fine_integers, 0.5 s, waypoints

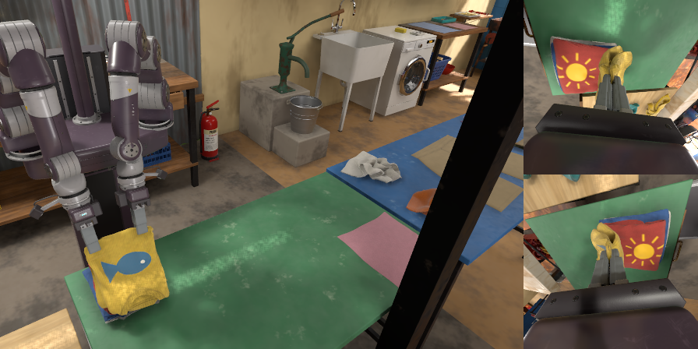R 420 -138 1007, 30 5 -95, -96 0 -30, 7. L 419 -12 1009, 31 -6 -95, 95 0 31, 6. Base. Camera 1217 -234 1709, -66 52 -55, 59 81 6
41975,-13762,100660,-20477,20277,-2567,678,41913,-1163,100865,20327,20227,2655,580,0,0,0

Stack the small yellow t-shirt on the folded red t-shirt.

35150,-13807,95090,-20143,19651,-2388,0,34560,-1017,95167,19973,19623,2336,0,-5,-28,-1
